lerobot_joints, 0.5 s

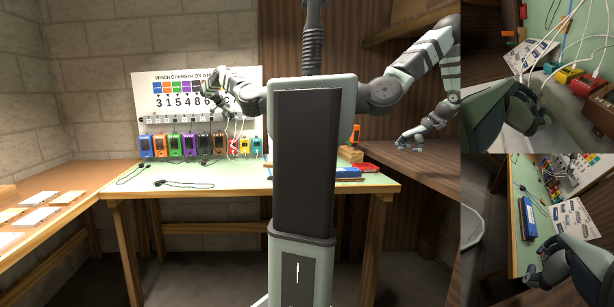R joints 152 36 -46 117 -37 -34 -103, 331 -380 173, 0 0 -100, 42 91 0, 14, tips 14 21 90, 14 58 91, 5 37 62, -9 33 55. L joints 129 41 -33 54 -61 -30 -89, 572 531 284, 58 31 -76, -32 94 14, 6, tips 17 -25 91, 15 -49 92, 6 -38 53, -9 -37 47. Torso joints 829. Base. Camera -820 -64 447, 89 38 -25, 38 -92 -5
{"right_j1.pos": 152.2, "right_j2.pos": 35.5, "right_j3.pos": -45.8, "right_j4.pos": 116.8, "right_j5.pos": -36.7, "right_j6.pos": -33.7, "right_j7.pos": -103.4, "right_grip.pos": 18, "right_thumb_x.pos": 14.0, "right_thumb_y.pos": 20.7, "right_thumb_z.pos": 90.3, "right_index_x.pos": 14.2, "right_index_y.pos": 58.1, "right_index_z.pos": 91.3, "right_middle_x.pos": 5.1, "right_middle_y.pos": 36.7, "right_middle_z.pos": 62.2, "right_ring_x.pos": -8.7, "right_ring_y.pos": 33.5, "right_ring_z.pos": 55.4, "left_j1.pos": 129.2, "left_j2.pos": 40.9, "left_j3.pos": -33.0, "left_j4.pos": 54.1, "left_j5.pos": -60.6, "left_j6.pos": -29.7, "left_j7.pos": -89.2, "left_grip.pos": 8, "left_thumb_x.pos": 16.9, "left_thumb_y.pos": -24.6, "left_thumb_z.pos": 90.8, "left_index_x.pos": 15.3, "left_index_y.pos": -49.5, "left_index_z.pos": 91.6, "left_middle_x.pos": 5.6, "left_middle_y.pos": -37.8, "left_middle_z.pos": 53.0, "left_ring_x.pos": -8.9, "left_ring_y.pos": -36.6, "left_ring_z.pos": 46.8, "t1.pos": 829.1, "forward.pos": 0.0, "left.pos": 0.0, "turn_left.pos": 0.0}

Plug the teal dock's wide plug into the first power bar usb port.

{"right_j1.pos": 152.0, "right_j2.pos": 35.4, "right_j3.pos": -45.4, "right_j4.pos": 116.8, "right_j5.pos": -36.5, "right_j6.pos": -33.6, "right_j7.pos": -103.1, "right_grip.pos": 18, "right_thumb_x.pos": 14.1, "right_thumb_y.pos": 20.1, "right_thumb_z.pos": 90.7, "right_index_x.pos": 14.3, "right_index_y.pos": 57.6, "right_index_z.pos": 91.3, "right_middle_x.pos": 5.1, "right_middle_y.pos": 36.8, "right_middle_z.pos": 62.3, "right_ring_x.pos": -8.7, "right_ring_y.pos": 33.4, "right_ring_z.pos": 55.5, "left_j1.pos": 125.4, "left_j2.pos": 46.3, "left_j3.pos": -24.9, "left_j4.pos": 47.1, "left_j5.pos": -61.7, "left_j6.pos": -33.8, "left_j7.pos": -86.4, "left_grip.pos": 0, "left_thumb_x.pos": 14.7, "left_thumb_y.pos": -44.7, "left_thumb_z.pos": 79.7, "left_index_x.pos": 19.4, "left_index_y.pos": -30.7, "left_index_z.pos": 78.6, "left_middle_x.pos": 5.6, "left_middle_y.pos": -37.8, "left_middle_z.pos": 53.0, "left_ring_x.pos": -8.9, "left_ring_y.pos": -36.7, "left_ring_z.pos": 46.7, "t1.pos": 829.0, "forward.pos": 0.0, "left.pos": 0.0, "turn_left.pos": 0.0}
